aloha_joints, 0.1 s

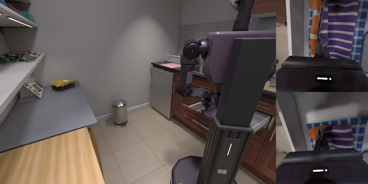R joints 14 -6 -6 61 19 -62 42, 549 -172 681, 22 -5 -98, -77 -62 -14, 4. L joints 10 3 -47 70 -5 -55 0, 452 -55 683, 32 -18 -93, -77 -62 -14, 5. Torso joints 779. Base. Camera -796 366 1356, 90 19 -39, 20 -98 -2
[0.183, 0.047, -0.823, 1.229, -0.083, -0.954, -0.003, 0.05, 0.247, -0.105, -0.111, 1.065, 0.323, -1.085, 0.729, 0.04, 0.779, 0.000, 0.000, 0.000]

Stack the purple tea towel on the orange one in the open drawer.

[0.187, 0.047, -0.810, 1.223, -0.095, -0.952, -0.005, 0.15, 0.263, -0.109, -0.112, 1.044, 0.323, -1.081, 0.732, 0.15, 0.779, 0.000, 0.000, 0.000]
